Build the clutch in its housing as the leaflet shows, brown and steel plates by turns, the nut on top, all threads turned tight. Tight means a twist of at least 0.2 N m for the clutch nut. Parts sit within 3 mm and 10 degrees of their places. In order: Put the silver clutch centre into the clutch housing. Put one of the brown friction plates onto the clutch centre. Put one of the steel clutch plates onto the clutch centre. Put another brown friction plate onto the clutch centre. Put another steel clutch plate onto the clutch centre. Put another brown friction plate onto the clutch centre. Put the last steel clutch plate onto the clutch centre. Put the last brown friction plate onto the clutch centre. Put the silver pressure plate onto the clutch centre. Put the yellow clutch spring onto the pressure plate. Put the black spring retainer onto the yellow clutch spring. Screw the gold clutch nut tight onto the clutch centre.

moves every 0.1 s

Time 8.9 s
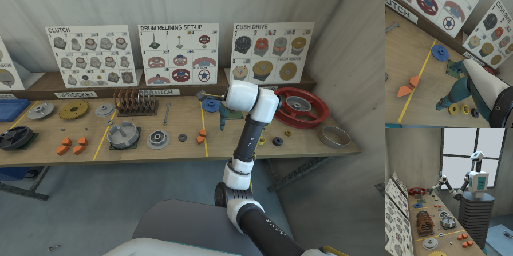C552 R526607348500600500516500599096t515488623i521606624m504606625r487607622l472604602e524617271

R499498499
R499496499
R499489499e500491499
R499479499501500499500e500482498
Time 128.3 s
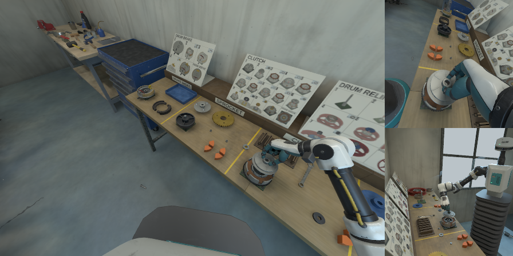C549 R576635321476596487452500588010t515530624i516565625m506545563r490542556l478542551e599608230

R499509499501499500500
R499511499
R499512499
R499513500
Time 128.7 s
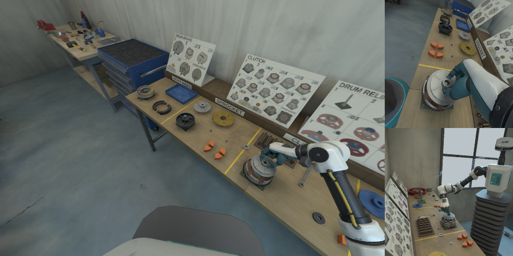C549 R576640321476596487451499587010t515530624i516565625m506545563r490542556l478542551e597610229

R499515500
R499518500t503519494r500501500
R499518500
R498516500
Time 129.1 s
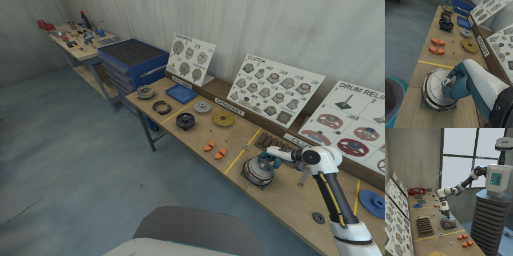C549 R576648321476596487451499587010t517530624i516565625m506545563r490543556l478542551e593614229

R499511500
R499506500
R499502500
hold
hold
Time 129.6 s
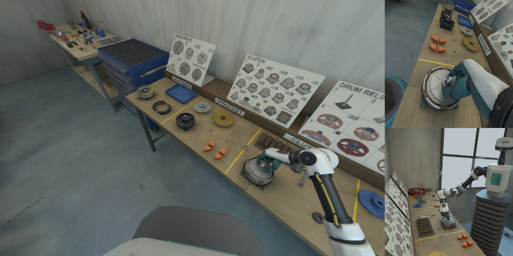C549 R576651321476596487451499587011t517529624i515565625m506545563r490543556l478542551e591616229

Rt500510497i501490497
R499499500t500499500i500499500
R499498500t500498500i500502500
Rt500496500i500504500
R499493500t499489500i500510500m500499503r500499502l500499501
R499487500t499484500i500516500m500500506r500500504l501498505
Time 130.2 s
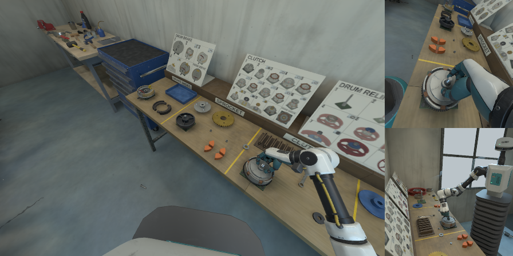C549 R576649321476596487451499587023t516521624i515574625m506544565r490542557l478541551e591616229

R500476500t499488500i500511500m500500506r500498505l500499504
R502468500t499494500m500500506r500499503l501498504
R513467500m500499505r500497504l501499504
R525471501l501500504
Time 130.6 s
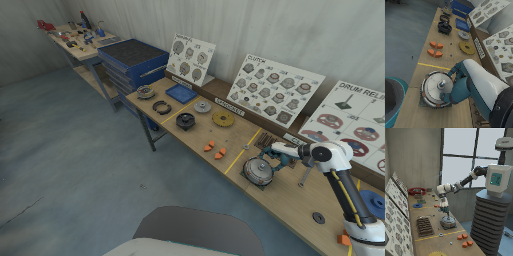C549 R580638321476596487451499587036t515512625i515582625m506543573r490540563l479539557e599609229

R541482502m500500502r500499503
R551494502
R557505502r500501501
R556512502499500500500r500501501
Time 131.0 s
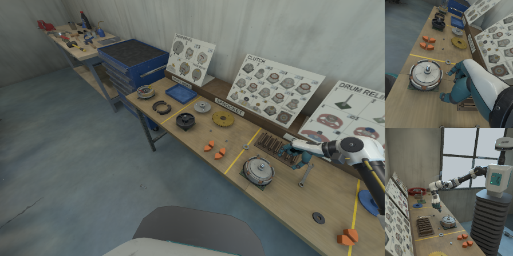C549 R601637322476596487451499587036t515512625i515582625m506544574r490540565l479539559e608597230

R551515501
R545514501r500500501
R532510500
R519506500
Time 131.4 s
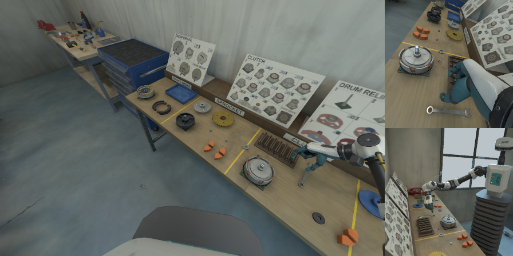C549 R617643322475596487451500587036t515512625i515582625m506544574r490540566l479539559e607597237

R507502499
R502499499
hold
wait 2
B499499499
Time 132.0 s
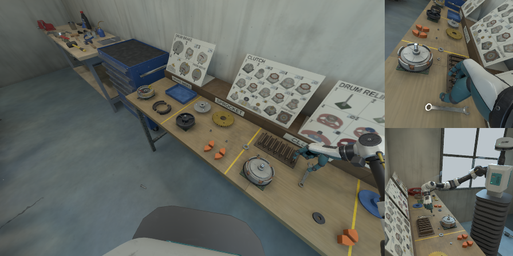C549 R619643322476596486451500587036t515512625i515582625m506544574r490540566l479539559e607597238

B497496497
B494492493
B491488489
R500498498 B488485486
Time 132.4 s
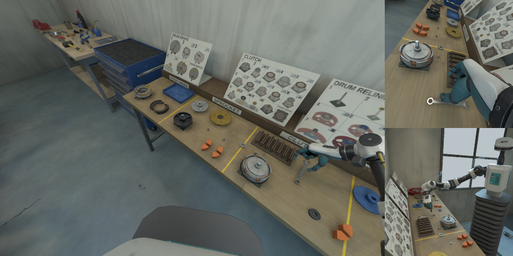C549 R619643321476596486451500587036t515512625i515582625m506544574r490540566l479539559e608597237

B485481483
B482477479
B480474476
B478473474
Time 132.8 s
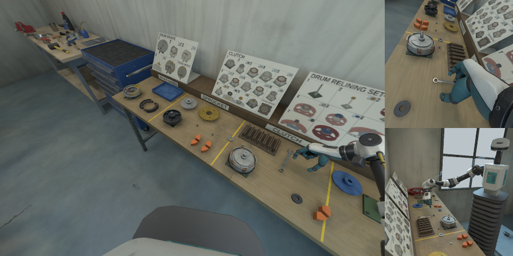C549 R619643322476596486451500587036t515512625i515582625m506544574r490540566l479539559e607597238

B476470472
B474468471
B474467470
B473467469
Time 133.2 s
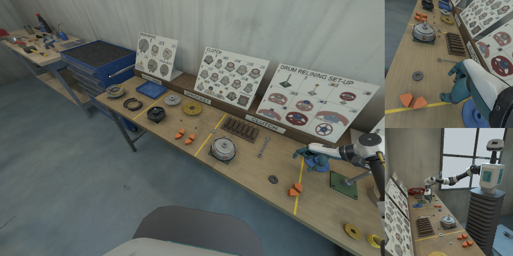C549 R619643322476596486451500587036t515512625i515582625m506544574r490540566l479539559e607597238

B473467469
B473467469
B473467469
B474469470
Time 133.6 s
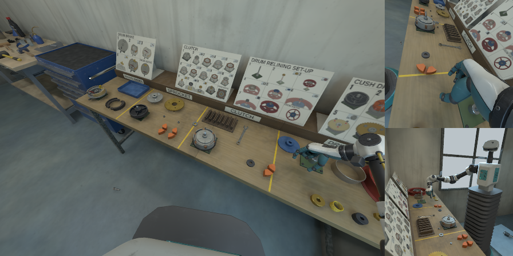C549 R618643322476596486451500587036t515512625i515582625m506544574r490540566l479539559e606597239

B476470472
B478472474
B480474476
B482477479
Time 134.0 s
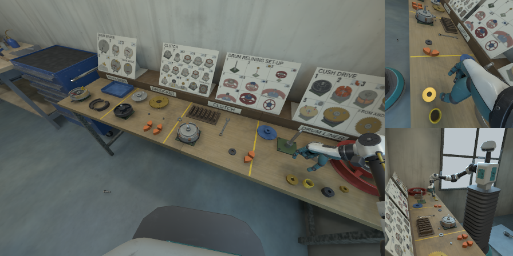C549 R618643322476596487451500587036t515512625i515582625m506544574r490540566l479539559e606597239

B485481483
B488485486
B490488489
B494492493
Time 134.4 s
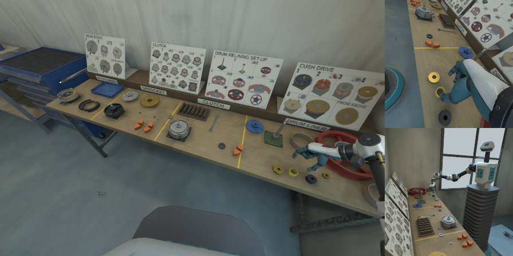C549 R618643322476596487451500587036t515512625i515582625m506544574r490540566l479539559e606597239

B497496496
hold
hold
hold
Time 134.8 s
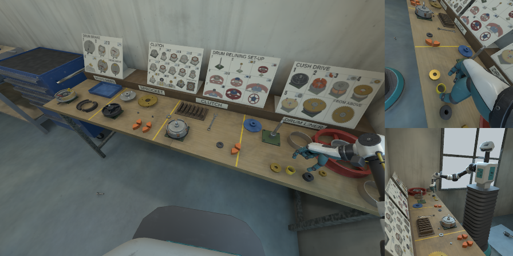C549 R618643322476596486451500587036t515512625i515582625m506544574r490540566l479539559e607597238

hold
hold
R499505500
R498512501
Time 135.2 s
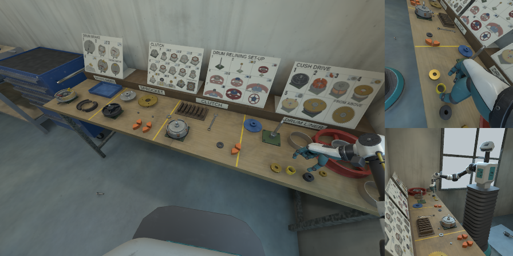C549 R619644322476596486451500587036t515512625i515582625m506544574r490540566l479539559e606598239

R497522502
R498527502
R497525502500499500500
R498516501
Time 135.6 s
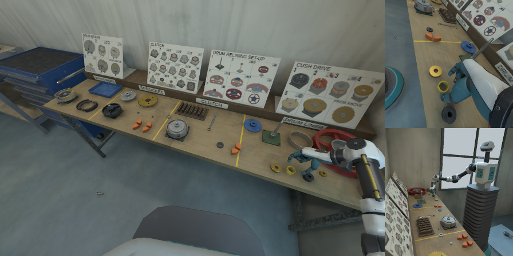C549 R618654323475596486451500587036t515512625i515582625m506544574r490540566l479539559e602602242

R498507500
R499501500
hold
hold
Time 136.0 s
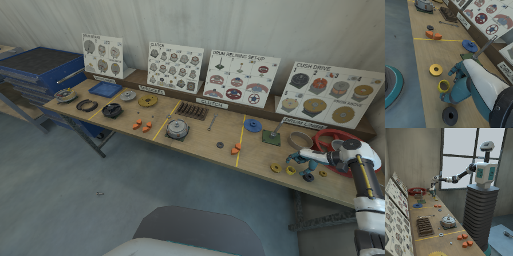C549 R618656323476596486450500587036t515512625i515582625m506544574r490540566l479539559e601603244

hold
hold
hold
R499497498
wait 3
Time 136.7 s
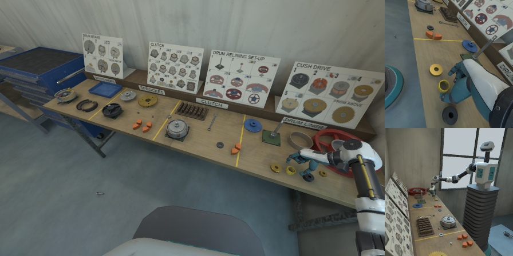C549 R618656323476596486450500587036t515512625i515582625m506544574r490540566l479539559e601603243

R499504500t500505500i500495500
R498509500500500499500
R498511499i500495500
R498512499t500504500i500495500
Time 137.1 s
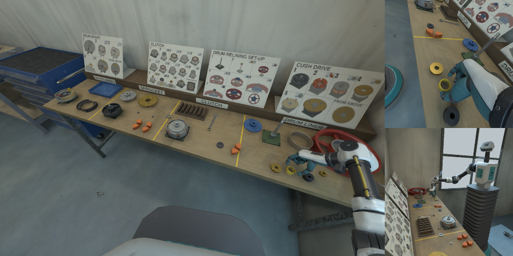C549 R618659323476596486450500587029t515516625i515577625m506544574r490540566l479539559e600604244

R498511499t500504500i500495500
R498509500t500504500i500495500
Rt500504500i500495500
Rt500504500i500495500
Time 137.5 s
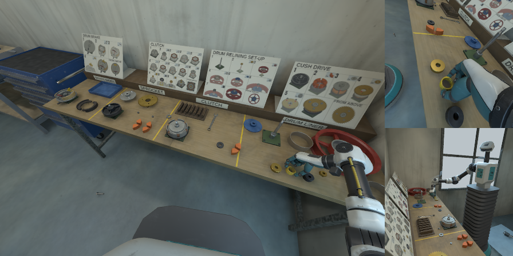C549 R618664323476596486450500587022t515520625i515571626m506544574r490540566l479539559e598606246

R499498499t500501500i500499500
Rt500505499i500495499r500500499
Rt500509498i501491498m500500497r500500497l500500497
Rt500510498i501490498
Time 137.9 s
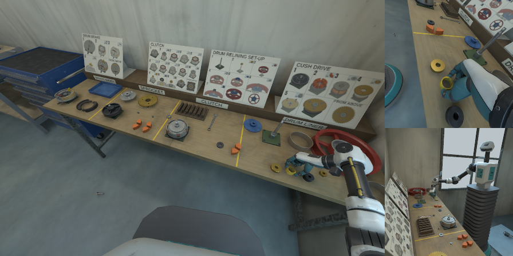C549 R618664323476596486450500587020t515522624i515570625m506544573r490540565l479539558e599606245

R499493500t500511498i501489498m500500497r500500497l501500497
R498486501t501510498m500500497r500500497l501501498
R493474504500501500500m500500497l501501498
R488462509m500500497r500500497l500500498
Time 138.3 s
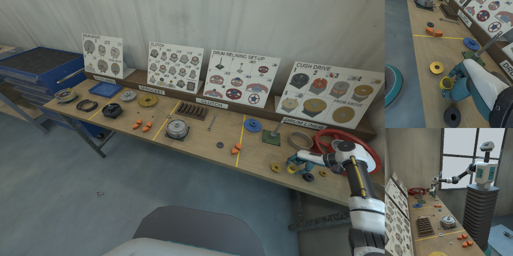C549 R617659324476596486451500587020t515522624i515570626m507544569r490540561l479540555e600605244

R480451516500502500500m500500497l500500498
R472448522500502500500m500500497r500501497l500500498
R465453528500503500500
R460461534500504501500m500500497r500501498l500501498
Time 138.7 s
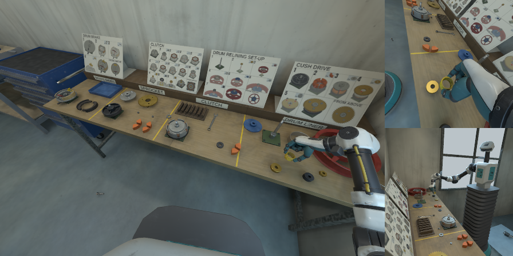C549 R607640333477596487453500588020t515522624i515570626m507544565r490541558l479540553e600604246

R455473538500504501500
R452481542500504500500
R450490543500504500500m500501499r499501499
R449495544500505500500
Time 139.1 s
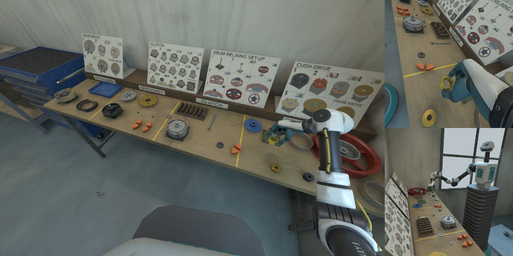C549 R589632349475596488459500591020t515522624i515570626m507544563r490541557l478541551e586610263

R448499544500505500500
R450499542501505500500r500502499l500501500
R450500542501505500500
R452500540501504499500
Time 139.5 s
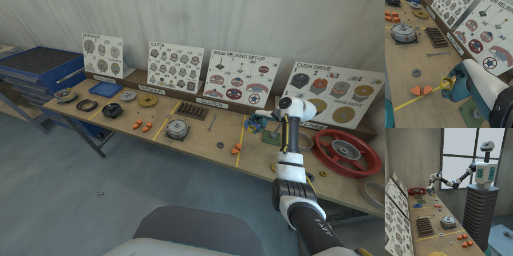C549 R569633367473596490465500594020t515522624i515570626m507545562r490543556l478542551e565610279

R455499537500504499500
R462499532500504499500
R473499523
R483499513501502500500
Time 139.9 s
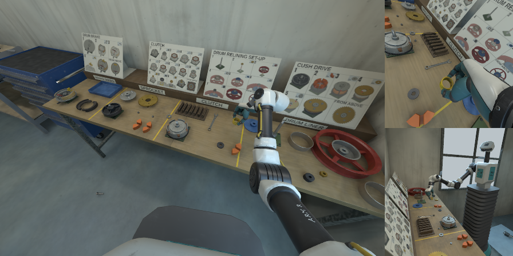C549 R554633380473596491470501595020t515522624i515570626m507545562r490543556l478542551e552605289

R493498505
hold
R499498499
hold
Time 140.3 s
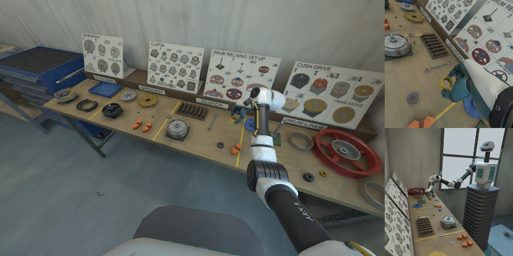C549 R552633382473596492471500596020t515522624i515570626m507545562r490543556l478542551e550604290

hold
hold
B500500501
B499503509
B498507523
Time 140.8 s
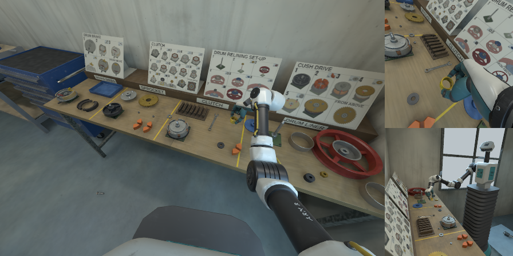C549 R552633382473596492471500596020t515522624i515570626m507545562r490543556l478542551e549604290

B498511539
B497515553
R497498500500500499500 B495519563
B495520567
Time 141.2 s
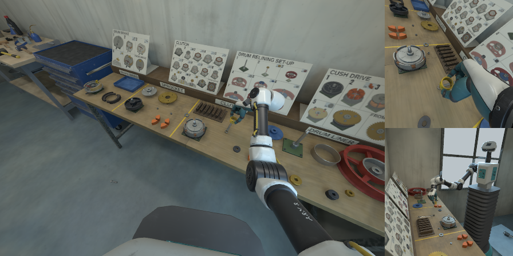C549 R551633382473596492471500596020t515522624i515570626m507545562r490543556l478542551e549604290

B495520568
B495519565
B496517557
B497513545
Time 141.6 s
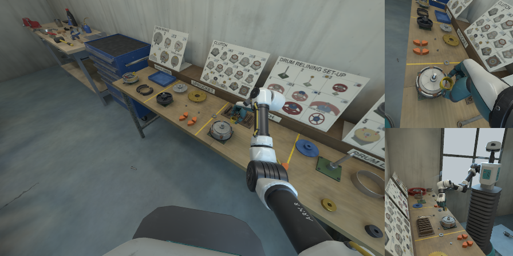C549 R552633382474596492471500596020t515522624i515570626m507545562r490543556l478542551e550604290

B498508528
B499504513
hold
hold
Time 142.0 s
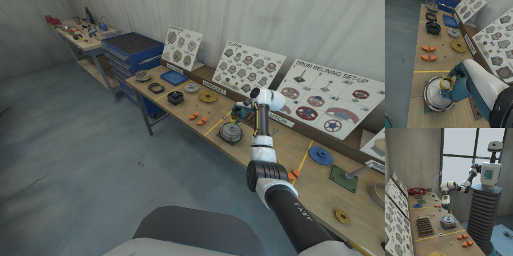C549 R552633382474596492471500596020t515522624i515570626m507545562r490543556l478542551e551604290

hold
hold
hold
hold
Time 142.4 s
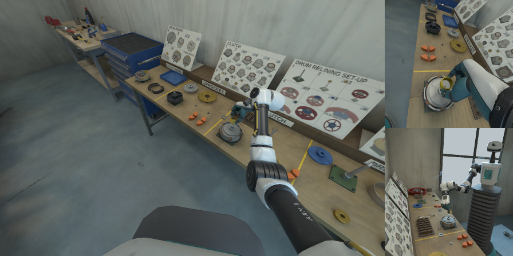C549 R552633382474596492471500596020t515522624i515570626m507545562r490543556l478542551e550604290

hold
hold
R500503499
R500509499
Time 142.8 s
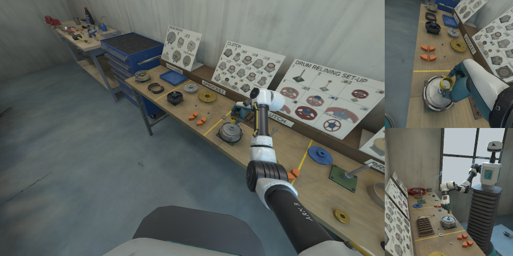C549 R552634382474596492471500596020t515522624i515570626m507545562r490543556l478542551e550604290

R500516499
R501519499
R501520499
R501517499
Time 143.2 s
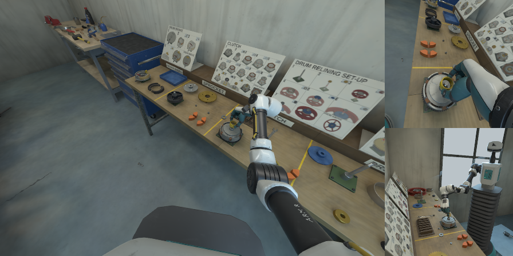C549 R553642382474596492471500596020t515522624i515570626m507545562r490543556l478542551e550606289

R499514499
R499510499
R498508499
R499508499
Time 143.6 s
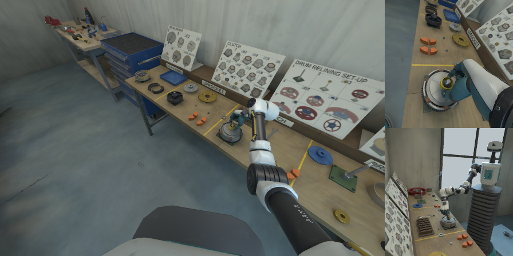C549 R553647382474596492471500596020t515522624i515570626m507545562r490543556l478542551e550606288

R499507499
R499504499
hold
hold
hold
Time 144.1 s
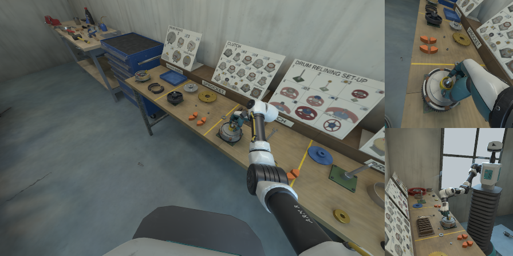C549 R553649382474596492471500596020t515522624i515569626m507545562r490543556l478542551e550606288

R499499499t501506500i501496500m500500501
Rt500494502i500509502m500499504r500499502l500499500
Rt500480502i499525501m500499506r500498504l501498502
Rt500474500i500529499m500500506r500498507l501499503
Rt500474497i501522497m500500506r500498507l501498507
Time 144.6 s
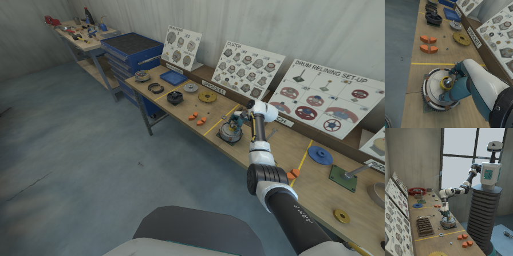C549 R553650382474596492471500596050t515504627i514593627m507544568r490541560l478541553e550606288

Ri501512497m500500506r500499505
Rr500499503
Rt500497499i500503499r500500502l500500502
hold
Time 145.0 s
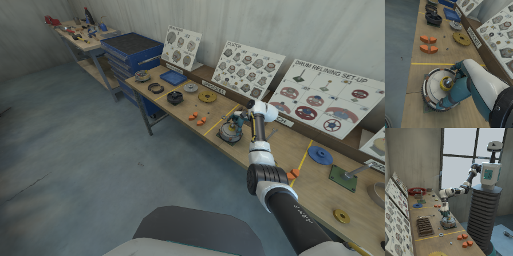C549 R553650382474596492471500596071t515488623i515605624m507544574r490540566l478539559e550606288

hold
R499492499t500510501i500494501
R499484499t500516501i500489502
R501472497t500515498i500487501
R506465492500501499500t500510494i500487494
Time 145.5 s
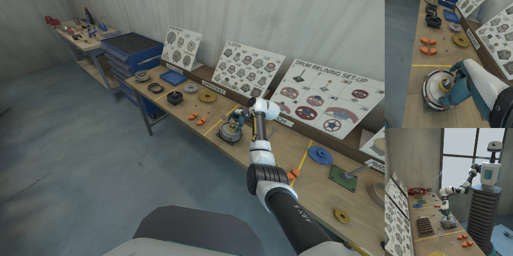C549 R553644382474596492471500596051t515503624i515594626m507544574r490540566l478539559e550606288

R517467481501502497500t500505493
R528477469501503495500t500504498i500499501m500500499r500500499
R537492459501504494500t500501498i500501500m499500500r500501500
R542504454501504493500i500500497r500500501
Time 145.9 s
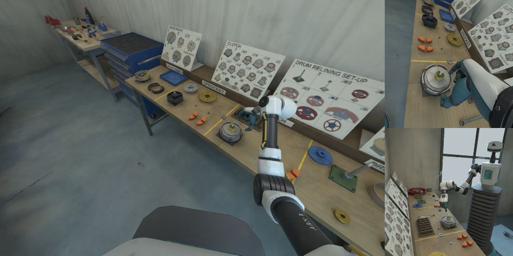C549 R564635371480598495475500597041t515509619i515587623m506544574r490540566l478539559e557613280

R544514452501504493500t499499499i500498495r500500501
R544518453501505493500t500499499
R544522454501505493500
R541523456501504493500
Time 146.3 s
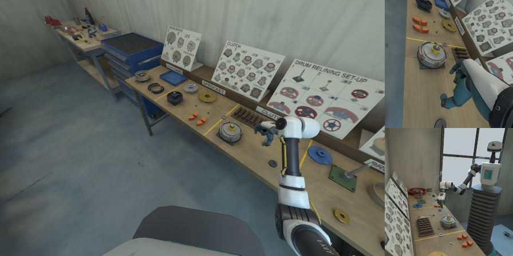C549 R583642353489599498482500598041t515508617i515585618m506544574r490540567l478539559e570621259

R537528459501504493500
R533533464501504494500
R526536471501503496500
R521535477501502497500
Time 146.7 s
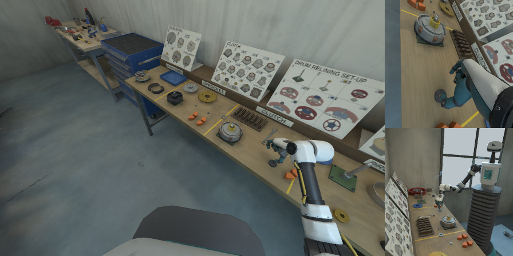C549 R597656338497600499487500599041t515508617i515585618m506544574r490540567l478539559e581622240

R514526485500501497500
R509516491500501498500
R503506496
R500502498
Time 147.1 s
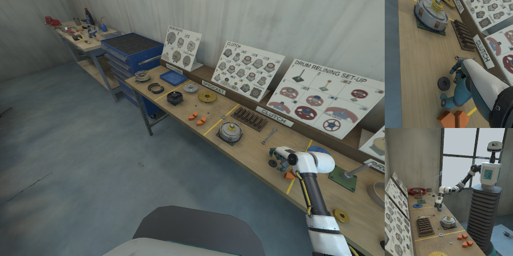C549 R601664333499600500488500599041t515508617i515585618m506544574r490540567l478539559e582621234

hold
hold
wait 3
R498499501
hold
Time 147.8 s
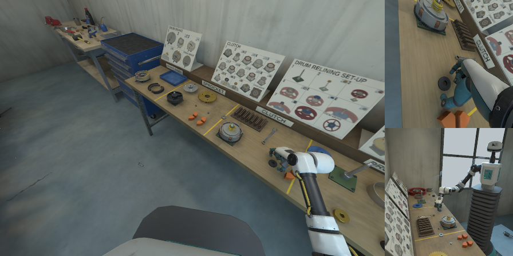C549 R601664334499600500488500599041t515508617i515585618m506544574r490540567l478539559e582622234

R499499500
hold
hold
R499505499500500499500t500505493i500495493
R498512499
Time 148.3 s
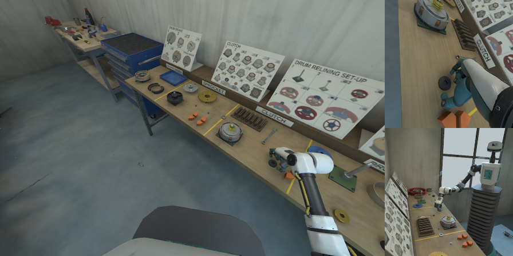C549 R601666334500600500488500599036t515512613i515581614m506544574r490540567l478539559e582622234

R498515499t500505493i500496493
R499511499t501504495i501496495
R499505500t501504497i501496497
Rt501505499i501496499
